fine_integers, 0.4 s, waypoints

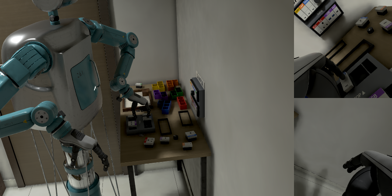R 277 -390 237, 0 0 -100, 100 0 0, 96, tips 15 -12 123, 21 106 124, 4 106 125. L 286 253 60, 0 -1 -100, -95 -30 0, 32, tips 15 -15 124, 16 -79 126, 7 -44 74. Base. Camera 683 -1116 841, -23 87 -43, 97 21 -8
27669,-39042,23675,22199,22225,-14,9600,1502,-1199,12308,2122,10561,12426,404,10631,12533,28599,25271,5966,25274,-18565,49,3175,1546,-1468,12426,1569,-7889,12558,658,-4397,7417,0,0,0

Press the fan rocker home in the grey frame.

27642,-39070,23676,22200,22224,-10,9600,1500,-1198,12309,2123,10560,12426,403,10630,12534,28595,25279,6887,25239,-18536,39,3175,1551,-1468,12427,1598,-7864,12559,659,-4379,7371,-24,34,1
